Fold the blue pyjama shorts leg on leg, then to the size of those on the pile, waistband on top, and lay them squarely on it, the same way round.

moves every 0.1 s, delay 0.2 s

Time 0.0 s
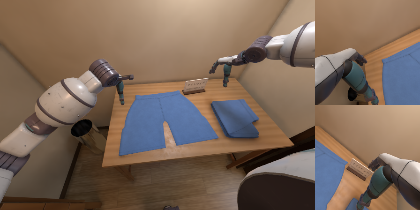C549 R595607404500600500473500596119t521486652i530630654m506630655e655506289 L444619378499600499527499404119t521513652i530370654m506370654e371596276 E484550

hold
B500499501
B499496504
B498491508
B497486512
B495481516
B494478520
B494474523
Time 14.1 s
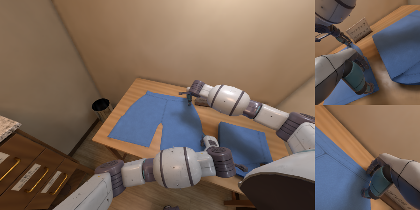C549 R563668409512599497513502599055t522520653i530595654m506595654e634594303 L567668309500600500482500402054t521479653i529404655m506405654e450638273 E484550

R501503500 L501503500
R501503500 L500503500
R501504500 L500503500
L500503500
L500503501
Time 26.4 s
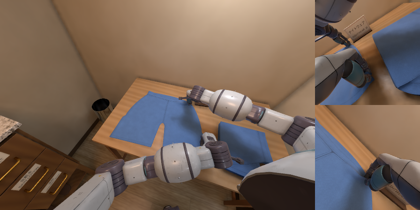C549 R563669404512599501512497599000t522555650i529573654m507567652e637594299 L569671315500600498482498402000t523449650i530429654m506428653e451637274 E484550

R499489500 L499481501
R498486500500500499500 L498478500499499499500
R498485501 L496476500e500495507
R497484501500500499500 L495475501499500498500e497494510
R496484501499500499500 L494474503499500498500e493489516
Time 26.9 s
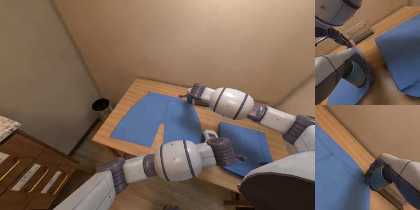C549 R562664404513599501512497599000t522555650i529573654m507567652e637593300 L568663315501600497482497402000t523449650i530429654m506428653e452636275 E484550

R494484501499500498500 L492474502499500498500e489483523
R493484502 L490473503499500497500e485479526
R492485502499500498500 L489475503499500497500e483479525
R493484502499500497500 L488475503498499496500e482478524
R492484502499500497500 L487475503498499496500e480478521
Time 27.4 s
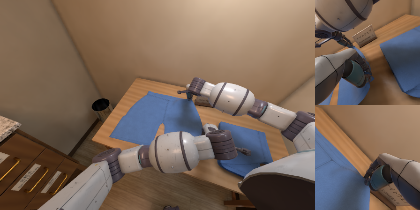C549 R560656404515599501512498599000t522555650i529573654m507567652e636591302 L564648316505600496482497402000t523448650i530429654m506428653e447629284 E484550

R491485503499500497500 L485476504498500496500e481485513
R490485503 L484477504498500496500e482493504
R489487502499501497500 L482478504498500495500e482498499
R489485503499501496500 L481477505498500495500e480498498
R487487503499500496500 L480479505498500494500e479499497
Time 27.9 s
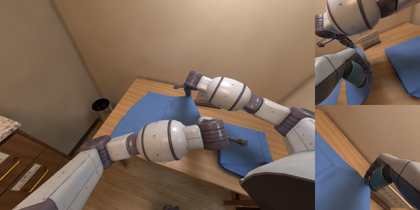C549 R556647405519598499512499599000t522555650i529573654m507567652e632591307 L557635318513599494483496402000t523448650i530429654m506428653e437621293 E484550

R486487504499500497500 L479480505498499494500e478499496
R486489503499500497500 L478481505498499494500
R486488504499500496500 L478481506498500494500
R486489504499500496500 L477482506498500494500
R484489504499500496500 L475483506498500493500
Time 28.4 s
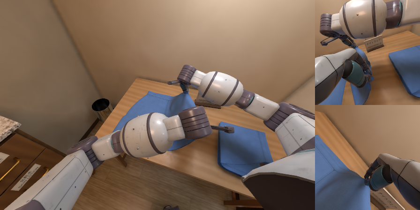C549 R549640407525597497513499599000t522555650i529573654m507567652e625592314 L547623321524597491483495402000t523448650i530429654m506428653e425620291 E484550

R484490504499500496500 L474485507498500493500
R483491504499500496500 L474486507498499493500e471498489
R484492504499500495500 L473486507498499493500
R484493504499500496500 L474487507498500493500
R485493504499500496500 L477491506498500494500
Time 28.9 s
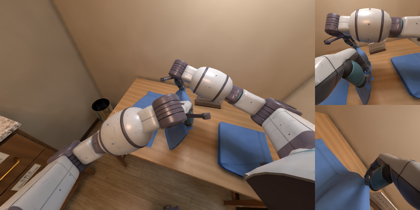C549 R541634409532595496513500599000t522555650i529573654m507567652e616593321 L534614324536593488483494402000t523449650i530429654m506428653e411620286 E484550

R488495503 L480493505499500495500
R492497502500499498500 L486495503499500496500
R495498501500499498500 L492497502
L497499501
hold
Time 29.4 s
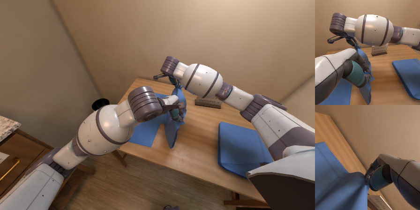C549 R535631411538593494512501599000t522555650i529573654m507566652e608593326 L523609327545588486482493402000t523449650i530429654m506428653e399620278 E484550

hold
hold
hold
hold
hold
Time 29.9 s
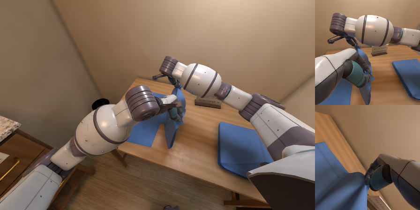C549 R534631411539592494512501599000t522555650i529573654m507566652e607593327 L522609327546588485482493402000t523449650i530429654m506428653e398619278 E484550

hold
hold
hold
hold
hold
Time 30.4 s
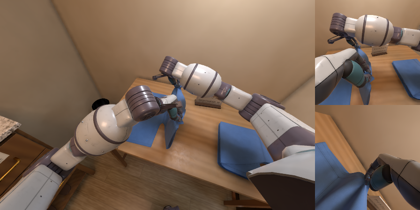C549 R534631411539592494512501599000t522555650i529573654m507566652e607593327 L522609327545588485482493402000t523449650i530429654m506428653e398619278 E484550

hold
hold
hold
hold
hold
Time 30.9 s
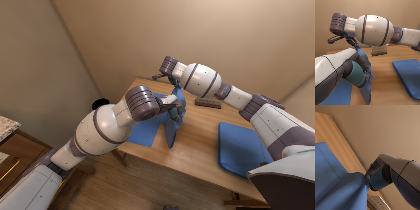C549 R534631411539592494512501599000t522555650i529573654m507566652e607593327 L522609327545588485482493402000t523449650i530429654m506428653e398619278 E484550

hold
hold
hold
hold
hold
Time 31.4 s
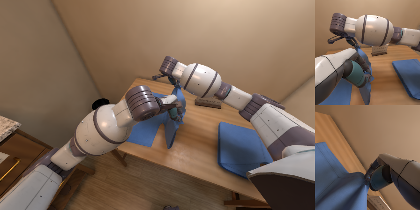C549 R534631411539592494512501599000t522555650i529573654m507566652e607593327 L522609327545588485482493402000t523449650i530429654m506428653e398619278 E484550

hold
hold
hold
hold
hold
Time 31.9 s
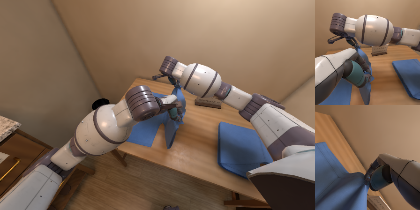C549 R534631411539592494512501599000t522555650i529573654m507566652e607593327 L522609327545588485482493402000t523449650i530429654m506428653e398619278 E484550

hold
hold
hold
hold
hold
hold
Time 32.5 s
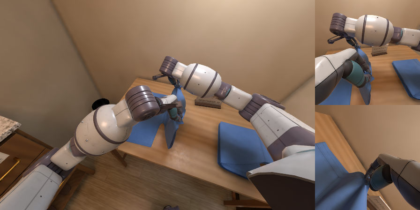C549 R534631411539592494512501599000t522555650i529573654m507566652e607593327 L522609327545588485482493402000t523449650i530429654m506428653e398619278 E484550

hold
hold
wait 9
R498497500 L496498500500500499500
R496495500 L493496500500500497500
R492495501500501499500 L489495501499500496500
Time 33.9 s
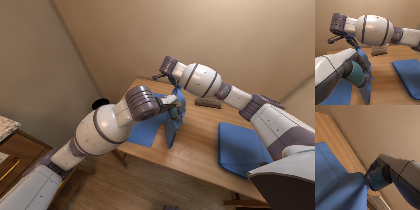C549 R534631411539592494512501599000t522555650i529573654m507566652e607593327 L522609327545588485482493402000t523449650i530429654m506428653e398619278 E484550

R490496502500501498500e489496508 L485495503499500496500
R487496503499500497500 L480495505499500495500
R486496504499500496500 L477495506498500494500
R483498504499500496500 L473496507498500494500
R482496505499500496500 L470495508498499493500
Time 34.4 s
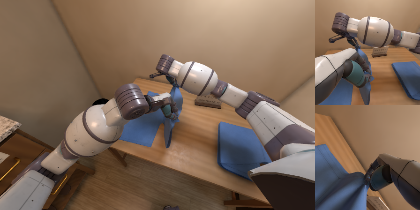C549 R530628412541591494513501599000t522555650i529573654m507566652e602592330 L516606329551584485482493402000t523449650i530429654m506428653e392619273 E484550

R480497504499500495500 L468497508498499492500
R480498505499500495500 L467498508498500492500
R479499505499499495500 L466500508498500492500
R479500506499499495500 L466501509498500492500
R479501505499500495500 L466503509498500492500
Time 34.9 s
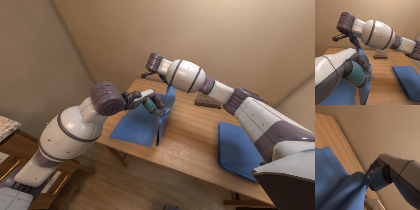C549 R521627415548587491513503599000t522555650i529573654m507566652e590592336 L500604332562576482481492402000t523448650i530429654m506428653e379618260 E484550

R479502505499500496500 L466504508498499492500
R479502505500500496500 L467505508497499493500
R480503505500500496500e476495508 L468506508498500493500
R481505505499500495500 L468508508498500493500
R481505505499500495500 L468510508498500493500
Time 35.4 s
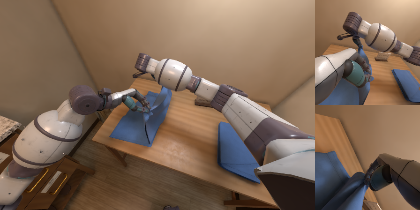C549 R510627418555583490513503599000t522555650i529573654m507566652e576591341 L483605337572566479481490402000t523448650i530429654m506428653e368616245 E484550

R480507504499499496500 L469511508498500493500
R481507505499499497500 L469512508498499494500
R482507505500500497500 L471513507498499494500
R482508504500500496500 L472515506498500494500
R482510504499500496500 L472517507498500495500
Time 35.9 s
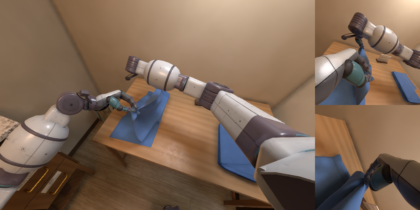C549 R500631420562578488513505599000t522555650i529574654m507566652e562590344 L466610341580556477480490403000t523448650i530429654m506428653e363615234 E484550

R483510504499500497500 L473517507499500496500
R484511504500499497500 L474518507499499496500
R484512503500499497500 L475519506498499496500
R485512503500500498500 L476520505498500497500
R486512504500500498500 L477521506499500497500
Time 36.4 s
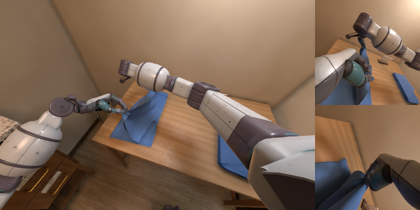C549 R491636422567573487514506599000t522555650i529574654m507566652e548590344 L452618345585547476479489403000t523448650i530429654m506428653e362616227 E484550

R487514504500499498500 L479523505
R487514503500499498500 L481523505499500498500
R488514503500500498500 L482522505
R489514503e482499498 L483524504
R491515502500499499500 L484524503
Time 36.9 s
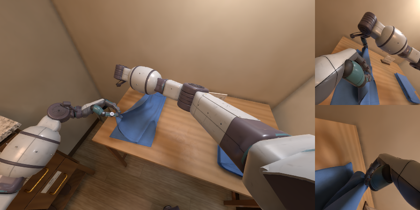C549 R483643424570570486514506599000t522555650i529574654m507566652e536590343 L440629348587542475478488403000t523448650i530429654m506428653e364619225 E484550

R492513502 L487522503499500500500
R494512501500500500500 L490518503e502501501
R495510501500500500500 L493516502e501501501
R497507500 L495512501e501501500
R498505500 L497508500
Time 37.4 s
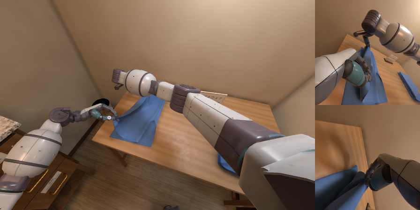C549 R479650426571569486514506599000t522555650i529574654m507566652e528590341 L432641350588541475478487403000t523448650i530429654m506428653e367621225 E484550

hold
hold
L500500500
hold
hold
hold
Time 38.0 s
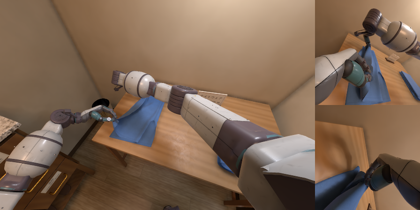C549 R477652426571569486514506599000t522555650i529574654m507566652e526591340 L431645350588541475478487403000t523448650i530429654m506428653e367622226 E484550

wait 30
R501499500 L502498499
R503497499 L505495499
R506495499500500501500 L508491498
R509493498500500502500 L512488497501500500500
R512491497501500503500 L516484496
R513490497501500503500 L520482495501500501500
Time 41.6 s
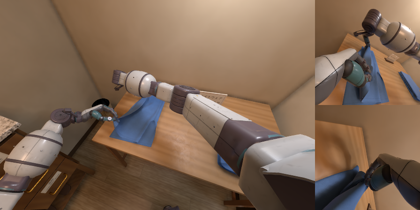C549 R479651425571569486513506599000t522555650i529574654m507566652e528591341 L433642350588541475478487403000t523448650i530429654m506428653e367621225 E484550

R515489497500501503500 L522480494
R516488496500501503500 L524479494
R517489496500500503500 L524479494501500500500
R517489496501500503500 L525480494
R518489496501501503500 L526481494501500501500
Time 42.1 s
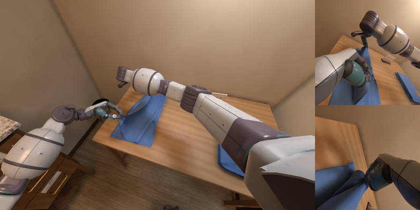C549 R486645423567574487513505599000t522555650i529574654m507566652e541592342 L445632347587543476479488403000t523448650i530429654m506428653e366620224 E484550

R518489496500501503500e524497502 L526481494501501501500
R517490496500500502500 L525482493
R517490496500500503500 L526484494501500500500
R518492495500500503500 L526485493501500501500
R519491496501500503500 L526485493
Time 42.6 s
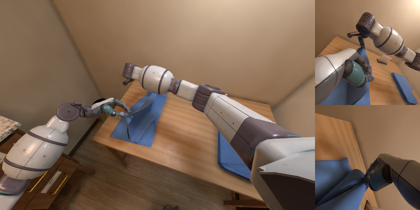C549 R495639421562577489512504599000t522555650i529574654m507566652e555592343 L458622343586545476478489403000t523448650i530429654m506428653e365620226 E484550

R519492496501501503500 L527487493501500501500
R519493496500501503500 L528488493501500502500
R519493495500500503500 L527487494501500502500
R519493495501500504500 L527488494501500502500
R520494495501501504500 L528489493500500502500
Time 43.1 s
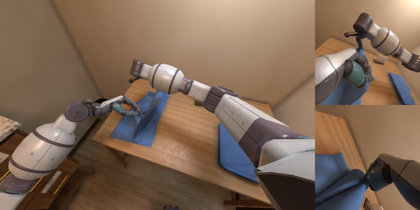C549 R505635419557581490512504599000t522555650i529574654m507566652e569593341 L473615340585548477479491403000t523448650i530429654m506428653e367621230 E484550

R520494495500501503500e524497496 L528489492500500503500
R519493496500500503500 L528490492501501503500
R519494496501500503500 L528491493501501502500
R519495495501500503500 L528492494501500502500
R519496495500500503500 L526492493501500502500
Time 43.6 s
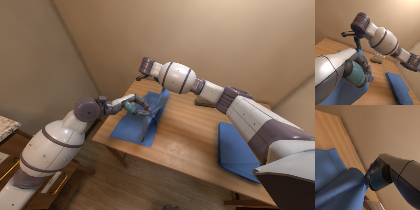C549 R515632416552585491512503599000t522555650i529574654m507566652e582593338 L488610336582552477479491403000t523448650i530429654m506428653e371622237 E484550

R518496496500500503500 L524494493500500502500
R516497496500500503500 L522495494500500502500
R513498497500501502500 L518497496
R511498498501501502500 L514497497501500501500
R506499498 L510498497
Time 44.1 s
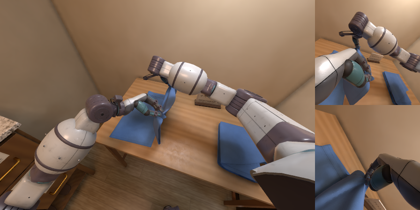C549 R525630413547588492512502599000t522555650i529574654m507566652e593593334 L500607332580555477479490403000t523448650i530429654m506428653e378625244 E484550

R504499499 L506499498
hold
hold
R500500500 L500500500
hold
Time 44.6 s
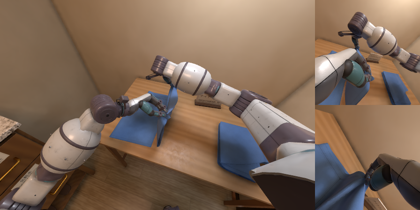C549 R527630413546589493512502599000t522555650i529574654m507566652e597593333 L504606332580556478479491403000t523448650i530429654m506428653e381627247 E484550

hold
hold
hold
hold
L500499500500500501500
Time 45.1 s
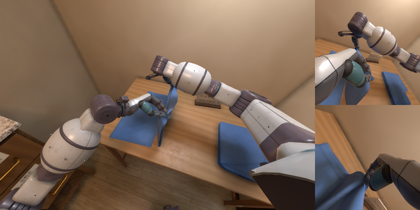C549 R527630413546589493512502599000t522555650i529574654m507566652e597593333 L504606332580556478479491403000t523448650i530429654m506428653e381627247 E484550

hold
hold
hold
hold
hold
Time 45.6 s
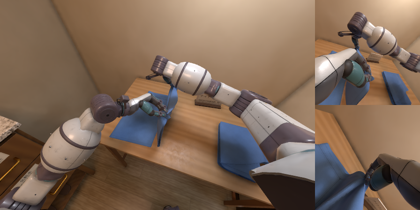C549 R527630413546589493512502599000t522555650i529574654m507566652e597593332 L504606331579557478479491403000t523448650i530429654m506428653e381627247 E484550

hold
hold
hold
hold
hold
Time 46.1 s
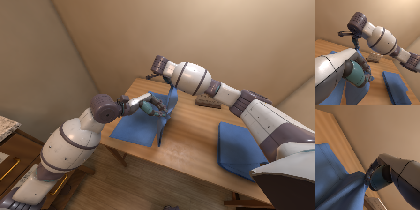C549 R527630413546589493512502599000t522555650i529574654m507566652e597593332 L504606332579557478479491403000t523448650i530429654m506428653e381627247 E484550

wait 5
R499500500 L498501500
R497500501 L495501501500500499500
R494501501500500499500 L491502502499500498500
R491502502499500498500 L488503502
R489502502499499497500 L484505503499500498500
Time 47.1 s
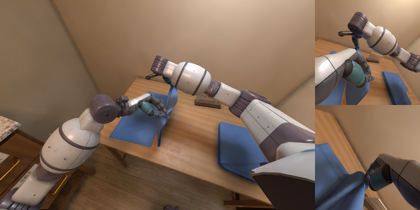C549 R527630413546589493512502599000t522555650i529574654m507566652e597593333 L503606332580556478479491403000t523448650i530429654m506428653e380627247 E484550

R487502503500499497500 L481505504499500497500
R486504503500500497500e484498507 L478507505499500497500
R485505503499500497500 L477509505499500497500
R485506504499500497500 L477510505499500497500
R485507504499500496500 L477511505499500497500
